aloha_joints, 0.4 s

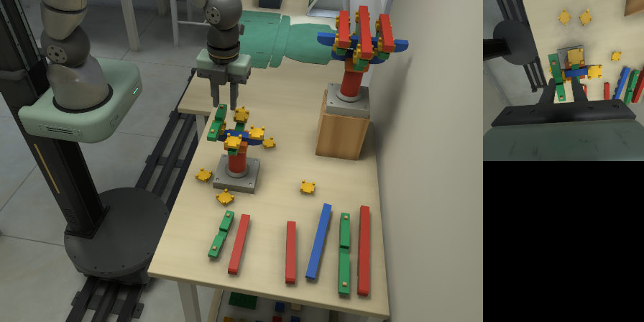R joints -6 16 -20 112 7 53 76, 479 -88 983, 0 0 -100, 100 -6 0, 31. Torso joints 486. Base. Camera 663 -810 1524, -14 70 -70, 98 20 1
[-0.100, 0.283, -0.347, 1.946, 0.116, 0.934, 1.323, 0.28, 0.486, 0.000, 0.000, 0.000]

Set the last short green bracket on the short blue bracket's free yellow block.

[-0.097, 0.284, -0.347, 1.944, 0.118, 0.935, 1.317, 0.28, 0.486, 0.000, -0.004, 0.000]
